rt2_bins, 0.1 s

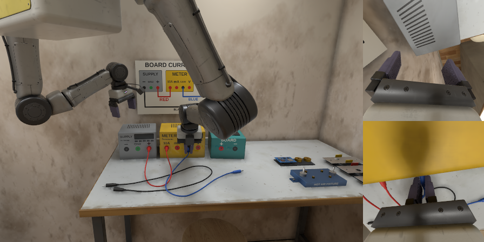R 429 -108 62, 24 19 -95, 60 -80 -1, 11. L 352 186 204, 18 4 -98, -98 -10 -19, 94. Base. Camera -263 -553 402, 79 55 -26, 57 -82 0

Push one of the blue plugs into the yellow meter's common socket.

0 131 130 128 129 126 128 255 128 128 128 128 128 128 0 128 128 128
